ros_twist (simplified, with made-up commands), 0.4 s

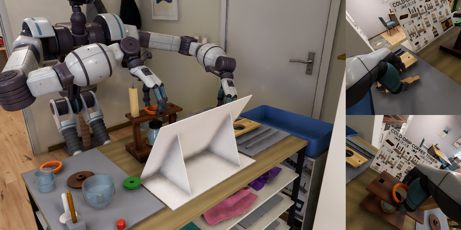R 680 41 197, 1 2 -100, 100 -1 1, 72, tips 21 11 153, 30 104 154, 6 103 154. L 723 420 76, -8 -24 -97, -95 32 0, 36, tips 21 -30 153, 33 -86 154, 9 -86 154. Base. Camera 1548 -568 588, -72 58 -38, 64 77 -3

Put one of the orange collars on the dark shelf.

right_twist: {linear: {x: 0.000, y: 0.000, z: 0.002}, angular: {x: 0.00, y: 0.00, z: 0.05}}
right_gripper: {position: 0.074}
right_thumb: {thumb_x: -0.003, thumb_y: -0.044, thumb_z: 0.003}
right_index: {index_x: 0.001, index_y: 0.037, index_z: 0.002}
right_middle: {middle_x: -0.001, middle_y: 0.013, middle_z: 0.002}
left_twist: {linear: {x: -0.007, y: 0.002, z: -0.069}, angular: {x: 0.00, y: 0.00, z: 0.00}}
left_gripper: {position: 0.035}
left_thumb: {thumb_x: 0.000, thumb_y: 0.000, thumb_z: 0.000}
left_index: {index_x: 0.000, index_y: 0.000, index_z: 0.000}
left_middle: {middle_x: 0.000, middle_y: 0.000, middle_z: 0.000}
cmd_vel: {linear: {x: 0.000, y: 0.000}, angular: {z: 0.000}}
